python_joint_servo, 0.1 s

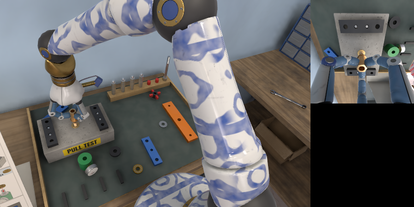R joints -2 39 30 93 -22 54 -110, 519 198 905, 0 0 -100, -87 49 0, 14, tips 0 -16 131, 13 7 132, -13 7 132. Torso joints 517. Base. Camera 42 229 1453, 56 -40 -73, -47 -88 11
arm.servo_j([-0.039, 0.676, 0.518, 1.631, -0.391, 0.940, -1.928])
arm.gripper.move(0.014)
arm.move_thumb(0.000, -0.016, 0.131)
arm.move_index(0.013, 0.007, 0.132)
arm.move_middle(-0.013, 0.007, 0.132)
torso.move(0.517)
base.move(0.000, 0.000, 0.000)

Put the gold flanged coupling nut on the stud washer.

arm.servo_j([-0.040, 0.682, 0.516, 1.627, -0.394, 0.937, -1.927])
arm.gripper.move(0.000)
arm.move_thumb(0.000, -0.010, 0.128)
arm.move_index(0.005, 0.000, 0.125)
arm.move_middle(-0.002, 0.004, 0.125)
